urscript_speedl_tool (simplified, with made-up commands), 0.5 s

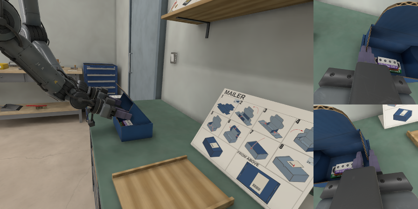R -114 272 714, 86 37 35, 37 2 -93, 20. L -195 271 902, 84 38 38, 42 -2 -91, 2. Base. Camera 395, 2 29 96, 100 -6 0

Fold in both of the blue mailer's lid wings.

right: speedl(in_tool([0.017, 0.065, -0.069, 0.00, 0.00, 0.00]), a=5)
right: rq_move(201)
left: speedl(in_tool([0.000, 0.000, 0.000, 0.00, 0.00, 0.00]), a=5)
left: rq_move(255)
set_base([0.000, 0.000, 0.000])
